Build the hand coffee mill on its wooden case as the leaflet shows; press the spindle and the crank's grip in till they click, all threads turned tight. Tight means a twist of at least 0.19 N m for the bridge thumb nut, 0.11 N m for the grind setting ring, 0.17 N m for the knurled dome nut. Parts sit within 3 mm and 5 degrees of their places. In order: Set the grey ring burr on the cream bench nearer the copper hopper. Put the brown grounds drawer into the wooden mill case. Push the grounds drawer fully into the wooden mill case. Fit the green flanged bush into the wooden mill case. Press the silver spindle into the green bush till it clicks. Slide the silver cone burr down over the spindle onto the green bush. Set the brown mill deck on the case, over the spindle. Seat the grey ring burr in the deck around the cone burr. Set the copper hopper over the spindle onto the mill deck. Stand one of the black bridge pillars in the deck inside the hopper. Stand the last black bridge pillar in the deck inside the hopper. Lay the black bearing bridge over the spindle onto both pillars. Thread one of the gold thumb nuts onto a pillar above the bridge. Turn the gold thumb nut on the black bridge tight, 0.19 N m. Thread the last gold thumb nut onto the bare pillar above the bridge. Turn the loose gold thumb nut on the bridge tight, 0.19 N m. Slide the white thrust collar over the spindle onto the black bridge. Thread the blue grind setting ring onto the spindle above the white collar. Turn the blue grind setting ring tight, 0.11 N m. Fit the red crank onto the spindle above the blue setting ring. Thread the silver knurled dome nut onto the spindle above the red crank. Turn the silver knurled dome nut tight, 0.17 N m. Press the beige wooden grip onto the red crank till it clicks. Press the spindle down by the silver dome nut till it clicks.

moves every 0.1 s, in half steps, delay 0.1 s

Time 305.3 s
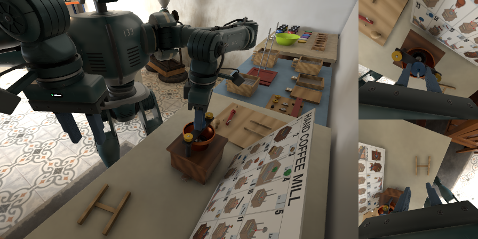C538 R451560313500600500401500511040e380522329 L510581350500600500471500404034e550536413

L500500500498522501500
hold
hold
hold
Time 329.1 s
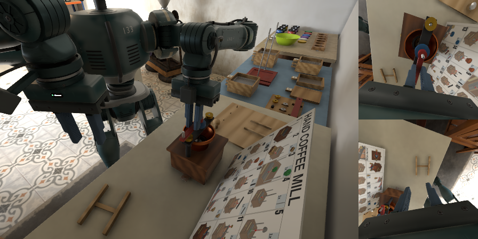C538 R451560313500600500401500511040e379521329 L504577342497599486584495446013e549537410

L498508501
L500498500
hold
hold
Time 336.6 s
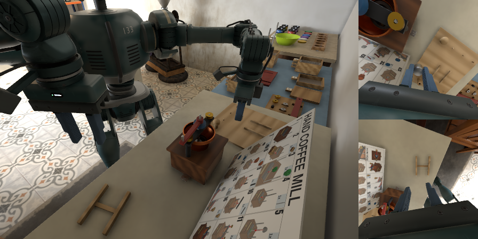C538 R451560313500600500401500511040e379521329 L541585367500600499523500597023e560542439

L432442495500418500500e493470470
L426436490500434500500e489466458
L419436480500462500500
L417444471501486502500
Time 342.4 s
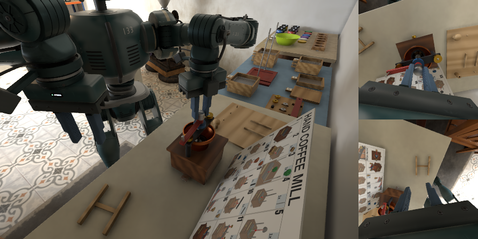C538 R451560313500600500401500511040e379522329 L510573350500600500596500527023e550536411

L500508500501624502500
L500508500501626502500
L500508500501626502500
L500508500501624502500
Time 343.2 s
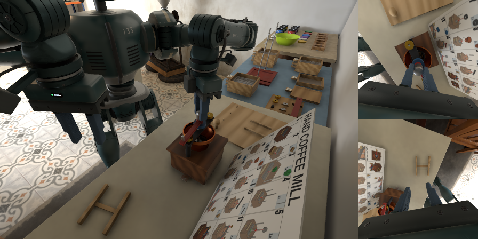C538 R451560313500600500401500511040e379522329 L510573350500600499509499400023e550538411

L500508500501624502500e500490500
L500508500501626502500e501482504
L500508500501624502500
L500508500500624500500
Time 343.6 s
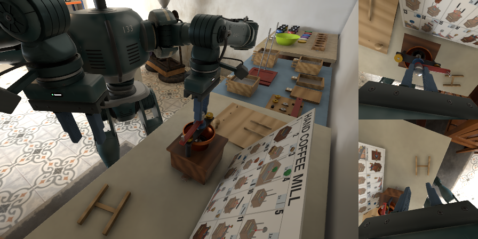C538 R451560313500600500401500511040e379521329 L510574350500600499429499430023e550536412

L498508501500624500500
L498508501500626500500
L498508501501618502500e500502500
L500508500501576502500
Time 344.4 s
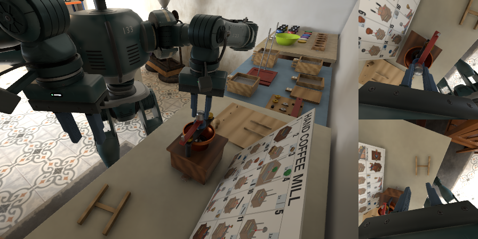C538 R451560313500600500401500510040e379521329 L510574350500600499405501531023e550537411

hold
L500500500
hold
hold
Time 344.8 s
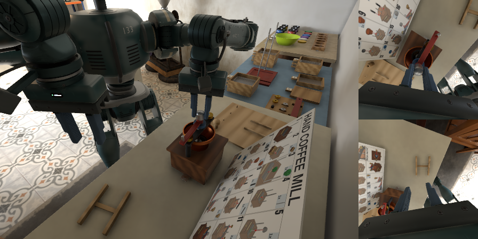C538 R451560313500600500401500511040e379521329 L510574350500600499405500532023e550537411

L500500500
L500500500500500500510
L500500500500500500509
hold
hold
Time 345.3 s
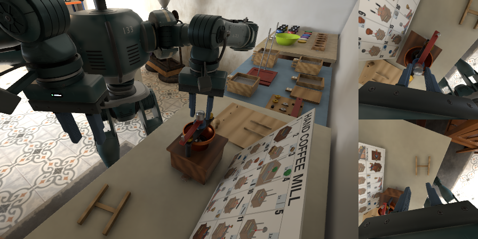C538 R451560313500600500401500511040e379521329 L510574350500600499405500532032e550537411

L500500500500496500500
L500500500500462500500
L501500502500418500500
L501500502502392499500
L500500500502384499500e499494498
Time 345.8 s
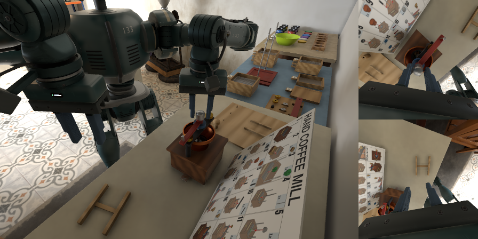C538 R451560313500600500401500510040e379521329 L510574350500600499400500495032e550537411

L499500498500382500500
L500500500500382500500e501486504
L500502500500384500500
L500500500500384500500
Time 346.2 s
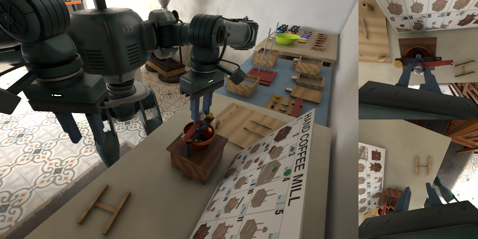C538 R451560313500600500401500511040e379521329 L510574350500600500437500423032e550535412

L500500500502384499500
L500500500502382499500
L500500500500382497500e501488504
L500500500499384498500
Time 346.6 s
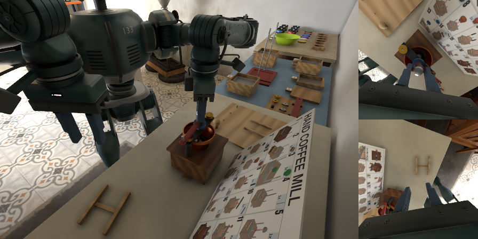C538 R451560313500600500401500511040e379521329 L510574350500600500515500401032e550534412

L500500500500384500500
L500500500500384500500
L500500500502382499500e501488504
L500500500502382499500
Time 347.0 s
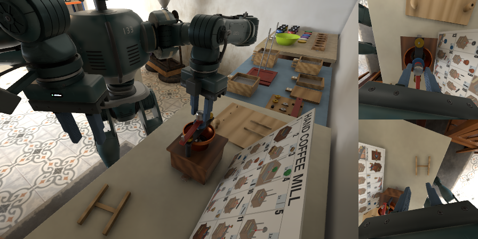C538 R451560313500600500401500511040e379521329 L510574350500600499583500444032e550532412

L500500500500382500500
L500500500500382500500
L500500500500384500500
L500500500502384499500e500486503
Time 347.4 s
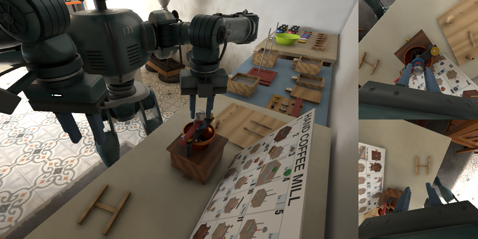C538 R451560313500600500401500510040e379521329 L510574350500600500597500525032e550531413

L500500500500384497500
L500498500499384498500
L500500500500384500500
L500500500500382500500e498490501
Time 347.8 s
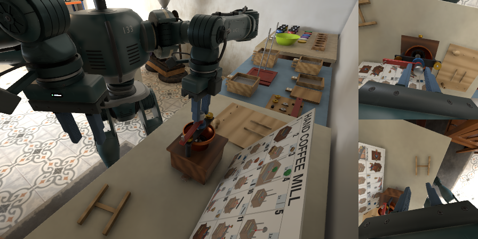C538 R451560313500600500401500511040e379521329 L510573350500600499547500588032e550529413

L500500500500382500500
L500500500499386498500
L500500500500422500500
L500500500500464500500
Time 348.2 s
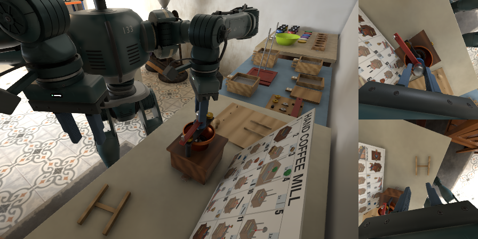C538 R451560313500600500401500511040e379521329 L510574350500600499469501595032e550527413

hold
hold
L500500500500502500493
hold
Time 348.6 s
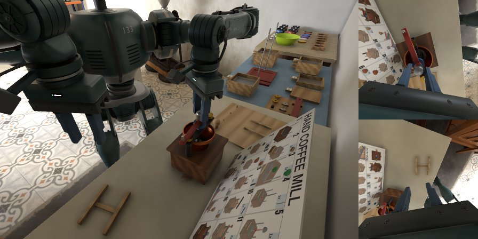C538 R451560313500600500401500511040e379521329 L510574350500600499462500592032e550527414

hold
hold
L500500500500500500497
hold
L500500500500500500490
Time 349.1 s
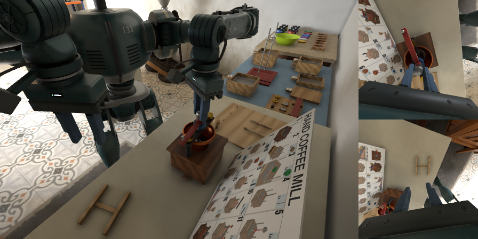C538 R451560313500600500401500511040e379521329 L510574350500600499462500593024e550527414

L500500500500500500490e498492501
L500500500500502500490
L500504500500536500500
L500508500500582500500
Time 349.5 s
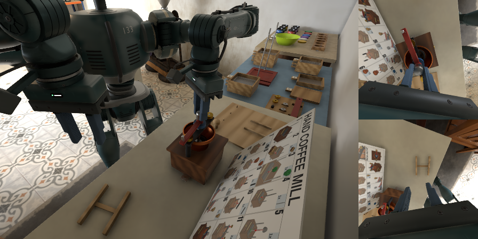C538 R451560313500600500401500511040e379521329 L510574350500600499478501598023e550527414

L500508500501610502500
L500508500501616502500e502510499
L500508500501618502500e500510497
L500508500500618500500e502510499
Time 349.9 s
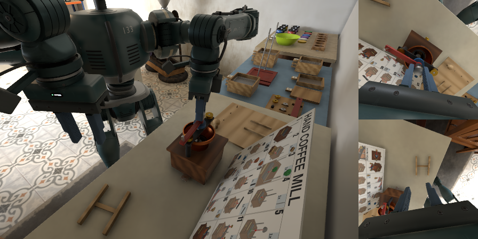C538 R451560313500600500401500510040e379521329 L510574350500600500557500582023e550529413

L500508500500618500500e502512499
L500508500501618502500e502512499
L500508500501618502500e502514499
L500508500501618502500e502512499
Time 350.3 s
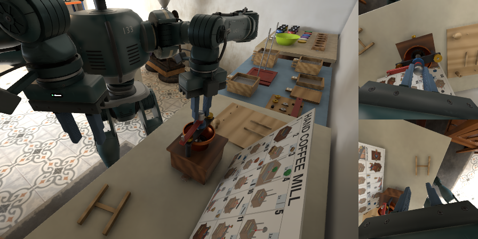C538 R451560313500600500401500511040e379521329 L510574350500600499599500513023e550531413

L500508500501618502500e502512499
L500508500501616502500e502512499
L500508500501618502500e502512499
L500508500501618502500e502514499
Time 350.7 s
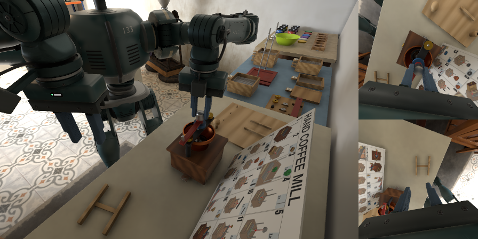C538 R451560313500600500401500510040e379521329 L510574350500600499583499444023e550532412

L500508500501618502500e500514497
L500508500501618502500e500512497
L500510500501618502500e501506502
L500510500501618502500
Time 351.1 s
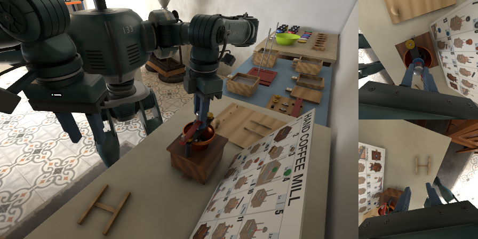C538 R451560313500600500401500511040e379521329 L510574350500600499515499401023e550534412

L500510500501616502500
L500510500501616502500
L500510500500618500500
L500510500500618500500e500508497
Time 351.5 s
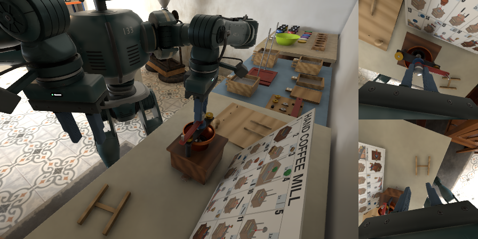C538 R451559313500600500401500511040e379522329 L510574350500600499437500422023e550536412

L500510500501618502500e502502503
L500510500501618502500
L500510500501618502500
L500510500501616502500
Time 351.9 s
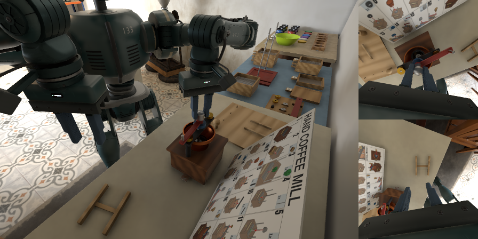C538 R451560313500600500401500511040e379521329 L510574350500600500400500494023e550536411

L500510500501580502500
L500510500501536502500
hold
hold
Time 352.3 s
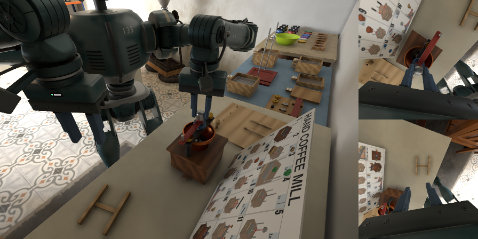C538 R451559313500600500401500511040e379521329 L510574350500600499405500530023e550538411

L502500499500500500500
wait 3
L500500500500500500510
L500500500500500500509
hold
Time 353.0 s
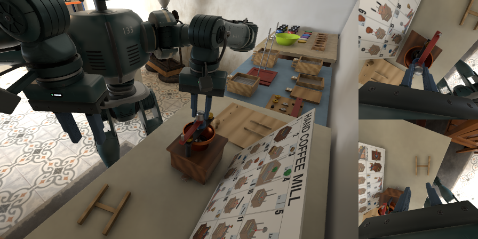C538 R451560313500600500401500511040e379521329 L510574350500600499405500530030e550538411

hold
hold
L500502500500470500500
L500502500500426500500
L500502500502396499500
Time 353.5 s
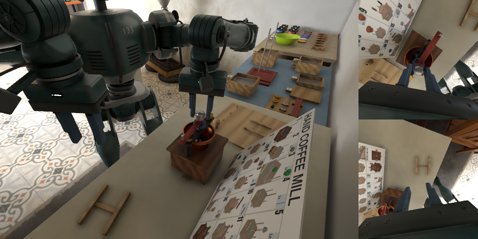C538 R451560313500600500401500510040e379521329 L510574350500600499400500507032e550538411

L500500500502386499500e499492498
L500500500500384500500
L500500500499382498500
L500502500500382500500e501490504
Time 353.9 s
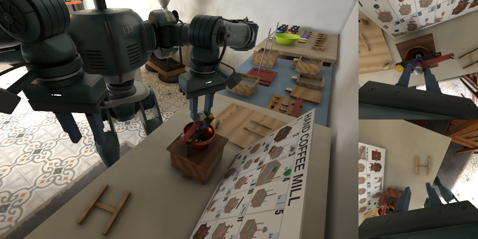C538 R451560313500600500401500511040e379521328 L510574350500600500427500431032e550537412

L500500500500384500500
L500498500500384500500
L498498501502384499500
L500500500502384499500
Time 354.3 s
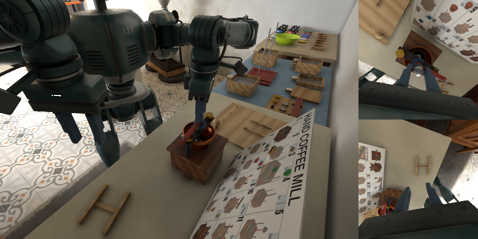C538 R451560313500600500401500511040e379521329 L510574350500600499491499400032e550535412

L500500500502382499500e501488504
L500500500499382498500
L500500500499384498500
L500500500500384500500
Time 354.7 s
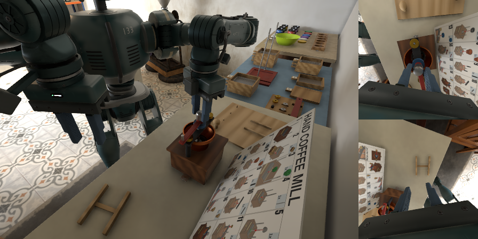C538 R451560313500600500401500511040e379521329 L510574350500600499568499427032e550533412

L500500500500382500500e500490503
L500500500502382499500
L500500500502384499500
L500500500500384500500
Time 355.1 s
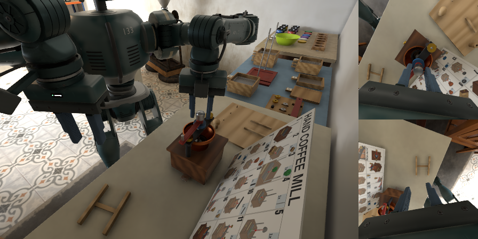C538 R451560313500600500401500511040e379522329 L510574350500600500599500511032e550532412

L500500500500384500500e501488504
L500500500500384500500
L500500500500382500500
L500502500500382500500
